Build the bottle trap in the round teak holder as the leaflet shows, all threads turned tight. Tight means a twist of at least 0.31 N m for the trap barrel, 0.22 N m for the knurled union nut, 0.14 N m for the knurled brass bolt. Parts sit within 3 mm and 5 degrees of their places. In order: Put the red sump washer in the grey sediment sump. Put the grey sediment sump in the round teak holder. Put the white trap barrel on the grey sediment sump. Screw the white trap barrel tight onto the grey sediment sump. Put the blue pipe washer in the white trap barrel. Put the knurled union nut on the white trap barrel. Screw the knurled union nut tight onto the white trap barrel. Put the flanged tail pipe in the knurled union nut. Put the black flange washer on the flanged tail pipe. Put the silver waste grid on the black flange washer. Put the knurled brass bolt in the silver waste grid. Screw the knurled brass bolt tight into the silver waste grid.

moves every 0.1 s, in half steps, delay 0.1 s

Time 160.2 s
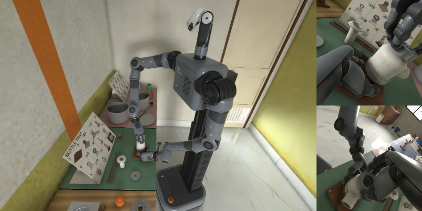C533 R477694437501600500530500405047t516514624i526577625m506579624r487540560e466582519 L476721437457537582586489550034t516488624i527418625m506455564r486457557e577640387

R501500498497594500500
R499500502499582502500t504532492m500483496r500501499
R499500502500550503500e523526522
R500500500 Lt506468493
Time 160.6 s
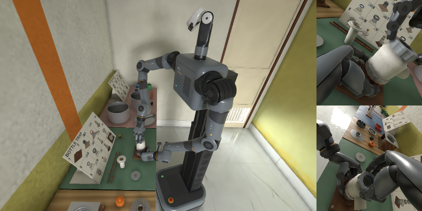C533 R476694438502600499466499406047t516514624i526577625m506579624r487542557e475591531 L476721437457537582586489550035t516488624i527418625m506455564r486457557e577640387

hold
hold
R500500500500516500500
R503500500500532500500
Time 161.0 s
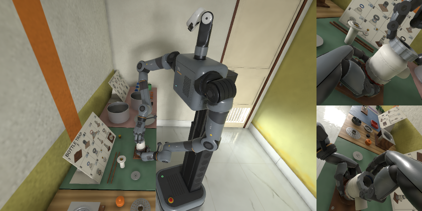C533 R476694438500600499462499407047t516514624i526577625m506579625r487542557e476592532 L476721437457537582586489550035t517488624i527418625m506455564r486457557e577640388

R503500500500536500500
R501500498500534500500
R500500500500522500500
hold
